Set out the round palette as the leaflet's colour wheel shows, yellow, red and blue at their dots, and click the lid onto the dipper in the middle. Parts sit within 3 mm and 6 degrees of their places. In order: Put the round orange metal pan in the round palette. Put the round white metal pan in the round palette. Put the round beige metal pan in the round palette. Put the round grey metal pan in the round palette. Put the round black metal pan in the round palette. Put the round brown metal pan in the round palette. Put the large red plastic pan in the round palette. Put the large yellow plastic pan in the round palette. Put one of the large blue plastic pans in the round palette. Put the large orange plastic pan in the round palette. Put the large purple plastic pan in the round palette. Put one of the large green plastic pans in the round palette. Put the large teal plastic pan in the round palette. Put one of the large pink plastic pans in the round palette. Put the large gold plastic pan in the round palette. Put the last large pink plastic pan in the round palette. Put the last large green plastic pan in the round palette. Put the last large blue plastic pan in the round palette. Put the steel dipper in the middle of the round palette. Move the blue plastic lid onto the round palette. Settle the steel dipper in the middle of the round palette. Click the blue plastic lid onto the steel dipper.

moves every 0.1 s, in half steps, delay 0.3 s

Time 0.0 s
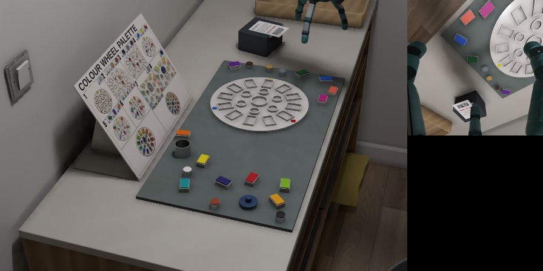C536 R576727702500600500400500498148t500416653i573542653m427542653e606650660

hold
R486504493503500503500t500506500i495497500m505497500
R463510483506500507500t500512500i490494500m510494500
R438514468511502510500t500511500i490494500m510494500
R423520457514502513500t500509500i491495500m509495500
R415522449515502517500t500506500i491495500m509495500
R414522443513504519500t500505500i491495500m509495500
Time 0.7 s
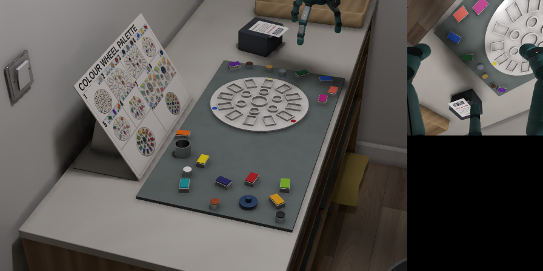C536 R571729699497600503400497499135t500424653i565538653m435538653e605651658

R422518445511504518500t500505500i491495500m509495500e480552453
R438512452508504515500t500507500i491495500m509495500e493570456
R450512455505504513500t500508500i491495500m510495500
R445512452506504515500t500508500i490494500m510494500
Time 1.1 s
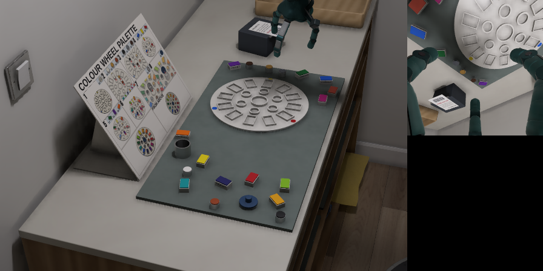C536 R552733688485598514401485500113t500433653i555532653m445532653e599654649

R435514438506504517500t500508500i490494500m510494500
R432516424507504519500t500508500i490494500m510494500
R432514418505506519500t500508500i490494500m510494500
R437514415503508520500t500508500i489494500m511494500
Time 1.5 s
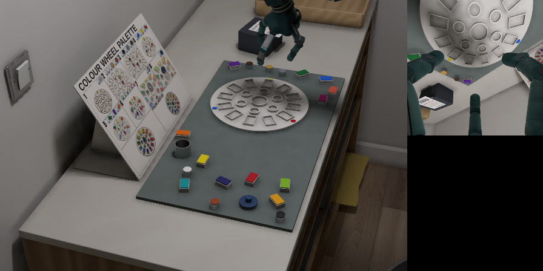C536 R540736677475595519403474502090t500442653i544525653m456525653e596663640

R441510412503508520500t500511500i490494500m510494500
R448512410501506520500t500512500i495497500m505497500
R454510408499506519500t500512500i496498500m504498500
R459510403499508519500t500506499i498499499m502499499
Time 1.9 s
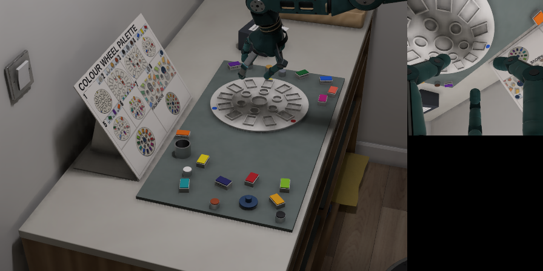C536 R525739659463589525408460506065t500452653i532519653m468518653e593666629

R461508401497508519500t500506498i490494497m510494497
R469510401494508518500t500503500i499499500m501500500
R473510400494510516500t500504500i496498499m504498499
R479510398492510517500t500511497i489494495m511494495
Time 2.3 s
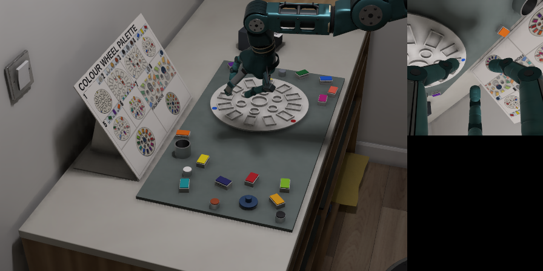C536 R515741638452583527416448511049t500464652i527516652m473516652e593673617

R484508395492508517500t500502500i503502500m497502500
R492508395491508513500i505503502m495503502
R496508394489508513500
R503508396487510514500
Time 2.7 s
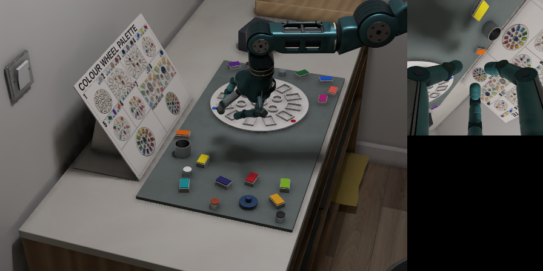C536 R510743616444578527424438520030t500472651i519511650m482511650e594678606

R509510395486510512500
R513508396486508510500
R517508397485508508500
R522510400483508506500
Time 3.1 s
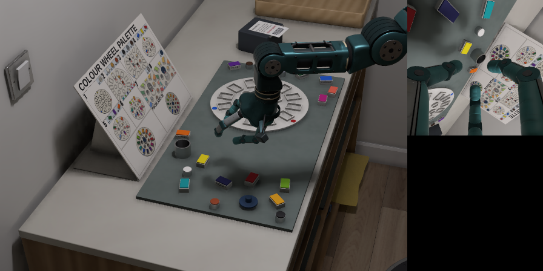C536 R509744593438575525432433531044t500469652i526515653m474515653e597684595

R527510401483508506500
R533510401483510504500
R537508402483510504500
R542508405484508502500
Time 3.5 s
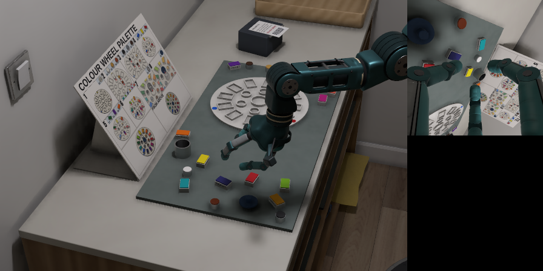C536 R513746570436574521438434543044t500469652i526515653m474515653e602688585

R547510408484508500500
R551510409481508499500
R556510410481508499500
R559510415483506496500
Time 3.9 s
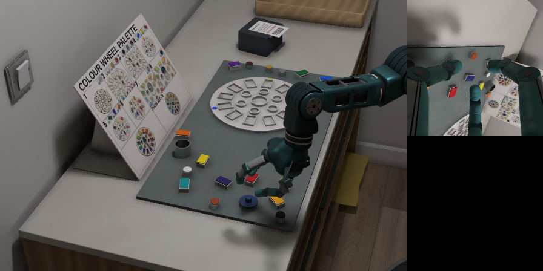C536 R521748551435574517443438554044t500469652i526515653m474515653e609693577

R562508418483506496500
R564508420482508494500
R569510421482508492500
R572510424482506492500
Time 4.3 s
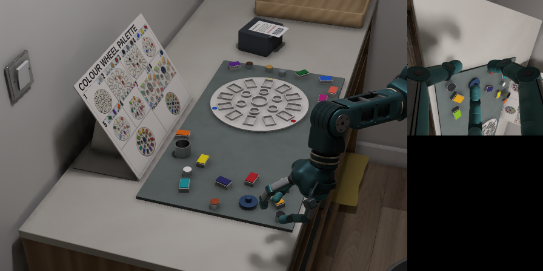C536 R533750532438577511445447565044t500469652i526515653m474515653e616697571

R573508430482506492500
R571506437485504489500
R563506447487504491500
R543504466490502494500
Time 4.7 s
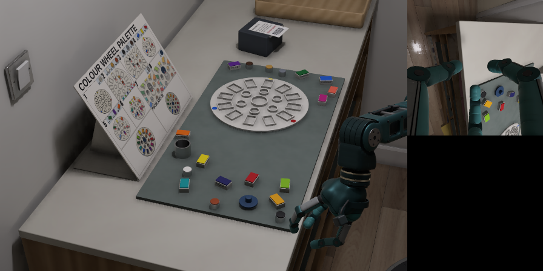C536 R550753512443582502447461575044t500469652i526515653m474515653e624701567

R519502487
R503500497
hold
hold
